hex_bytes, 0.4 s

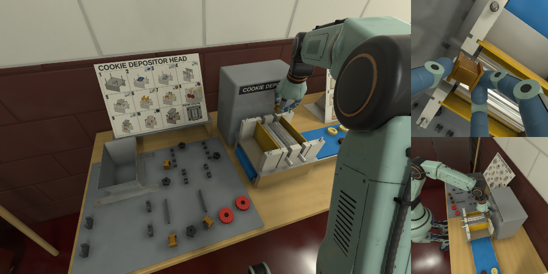R 303 406 566, 9 97 22, 34 18 -92, 18, tips 0 -38 146, 6 3 146, -5 3 146. Base. Camera 1437, 0 70 71, 100 0 0

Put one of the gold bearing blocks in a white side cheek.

7EB79F8AE812801878FA9800800800800800800800800800800800800
